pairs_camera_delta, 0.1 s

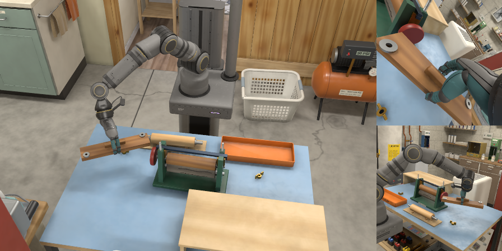R -278 77 1436, 0 73 68, 32 64 -69, 50, tips 13 9 104, 20 71 105, 5 71 105. Base. Camera 2024, 0 -73 -68

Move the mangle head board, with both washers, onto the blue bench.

position x=-8 y=+54 z=+54 rotation rx=-0.1 ry=-0.7 rz=-0.6 grip=-15 thumb thumb_x=+3 thumb_y=+28 thumb_z=-6 index index_x=-1 index_y=-14 index_z=-2 middle middle_x=+0 middle_y=-15 middle_z=-3 | base forward=+0 left=+0 turn_left=+0.0
